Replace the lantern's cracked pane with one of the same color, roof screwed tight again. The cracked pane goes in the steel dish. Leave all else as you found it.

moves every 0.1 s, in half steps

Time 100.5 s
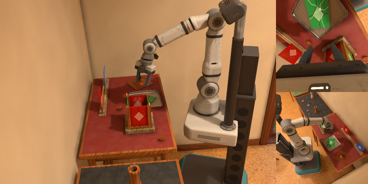C531 R491713621476597498576518438056e592624622

R458542608491566524500
R460542609492566526500
R467540612492566528500
R477538615492566528500
R485536616492566528500
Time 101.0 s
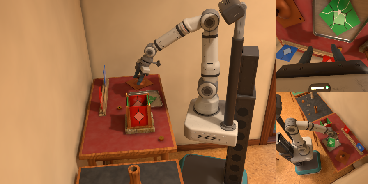C531 R483724650457589511523523405056e586624623

R496534618490564530500
R504532619491564532500
R516526621491562534500
R524524618491560534500
R533522612491558534500
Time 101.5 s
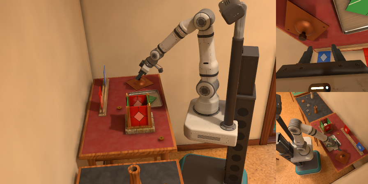C531 R485731681444577531463511408056e579624627

R536518602493552531500
R534512578493538523500
R526508549496524517500
R512504524499512508500
hold
